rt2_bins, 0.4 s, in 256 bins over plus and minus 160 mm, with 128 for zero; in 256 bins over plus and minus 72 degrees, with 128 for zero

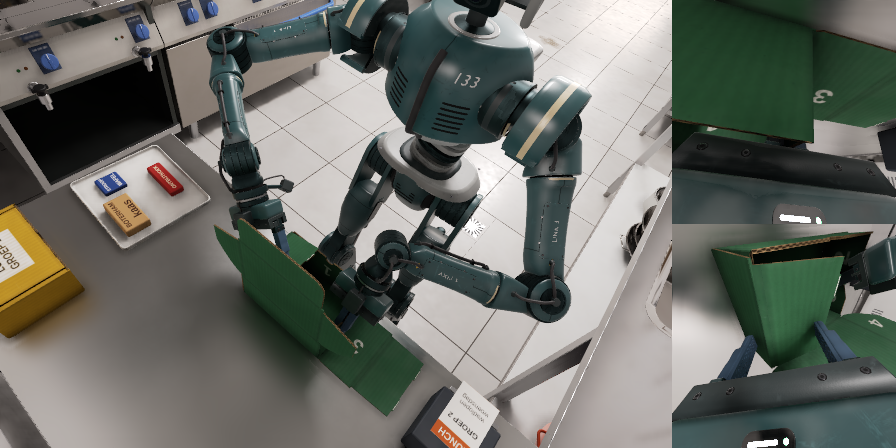R 506 -44 91, 23 64 -73, -22 77 61, 81. L 497 148 34, 57 2 -82, -3 100 1, 2. Base. Camera 798 281 806, -51 -33 -79, -67 73 13

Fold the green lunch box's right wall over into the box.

0 125 132 118 103 122 120 94 128 128 128 128 128 128 255 128 128 128
